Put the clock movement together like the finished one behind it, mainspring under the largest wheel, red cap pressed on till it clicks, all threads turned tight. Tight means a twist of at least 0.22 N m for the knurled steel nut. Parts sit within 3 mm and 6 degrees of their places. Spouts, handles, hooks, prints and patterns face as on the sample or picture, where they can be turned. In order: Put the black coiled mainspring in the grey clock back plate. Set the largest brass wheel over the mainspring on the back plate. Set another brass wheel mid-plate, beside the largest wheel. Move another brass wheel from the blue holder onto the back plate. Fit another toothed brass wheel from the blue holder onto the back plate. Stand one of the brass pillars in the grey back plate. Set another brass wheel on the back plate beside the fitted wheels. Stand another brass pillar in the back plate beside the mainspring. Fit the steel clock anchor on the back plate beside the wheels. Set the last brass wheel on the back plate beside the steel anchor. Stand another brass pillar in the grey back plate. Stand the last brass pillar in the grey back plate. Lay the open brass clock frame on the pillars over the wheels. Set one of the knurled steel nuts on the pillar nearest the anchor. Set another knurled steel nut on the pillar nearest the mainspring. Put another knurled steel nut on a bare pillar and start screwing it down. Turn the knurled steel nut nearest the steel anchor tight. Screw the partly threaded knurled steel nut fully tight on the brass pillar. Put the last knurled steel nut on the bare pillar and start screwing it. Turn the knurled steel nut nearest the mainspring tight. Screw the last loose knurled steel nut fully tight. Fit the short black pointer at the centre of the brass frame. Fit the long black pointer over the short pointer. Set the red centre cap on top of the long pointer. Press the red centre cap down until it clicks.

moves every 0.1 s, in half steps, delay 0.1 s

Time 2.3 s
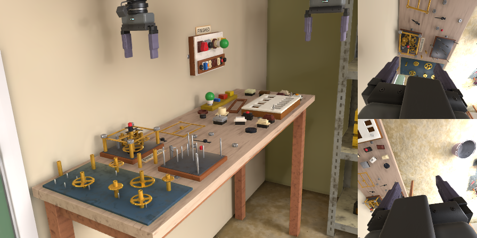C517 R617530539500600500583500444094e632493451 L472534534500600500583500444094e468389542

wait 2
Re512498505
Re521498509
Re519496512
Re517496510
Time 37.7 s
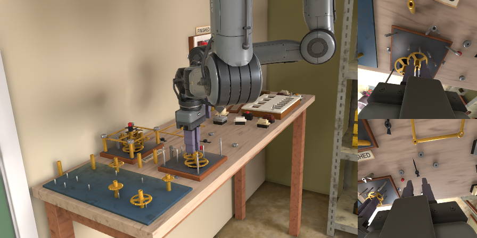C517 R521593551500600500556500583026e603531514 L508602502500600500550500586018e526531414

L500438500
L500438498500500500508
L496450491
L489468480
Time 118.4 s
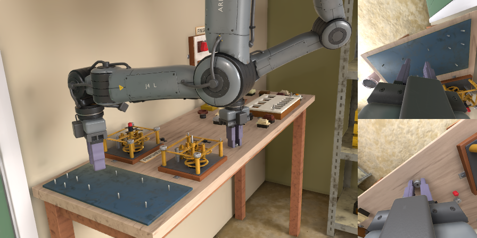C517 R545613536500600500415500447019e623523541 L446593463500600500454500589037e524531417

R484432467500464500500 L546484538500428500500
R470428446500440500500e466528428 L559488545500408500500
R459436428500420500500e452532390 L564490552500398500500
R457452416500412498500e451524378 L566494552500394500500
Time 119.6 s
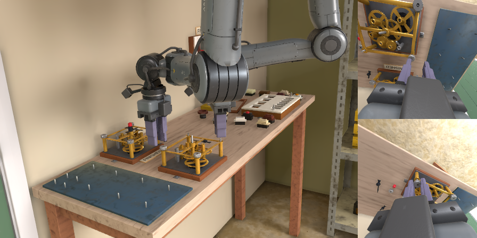C517 R530593507500600500507500400019e610530517 L484591494500600500446500416032e521531419

L513508511500478500500
hold
hold
hold
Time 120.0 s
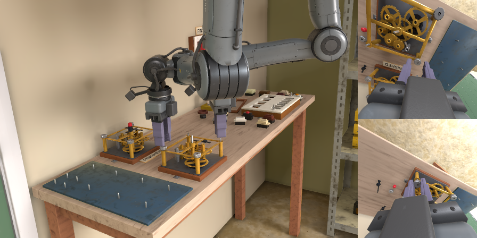C517 R530593507500600500507500400019e610530517 L487593496500600500459500409032e522531424

L500500500
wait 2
R498504500
R497508503 L500502500
R497510503 L498510500
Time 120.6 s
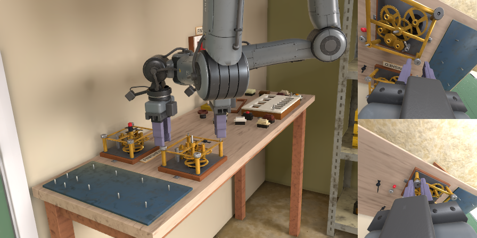C517 R530594508500600500507500400019e609530518 L487593496500600500459500409032e522531424

R500510500 L500518500
R500512500 L502520500
R500516500 L500514500500500500468e521498519
R498510500 L498508500
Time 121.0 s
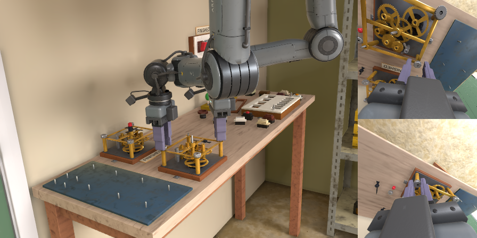C517 R530597508500600500507500400019e609530522 L487596496500600500459500409032e527531426

hold
hold
hold
hold
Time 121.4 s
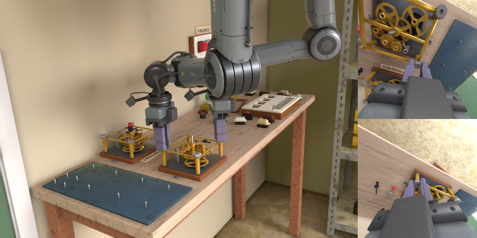C517 R530597508500600500507500400019e608530524 L487597496500600500459500409019e528530428

R498502500500508500500 L499500502500508500500
R498502500500550500500 L499500502500550500500
R498502500500594502500 L499500502500594500500
R498502500500614500500 L499500502500614500500
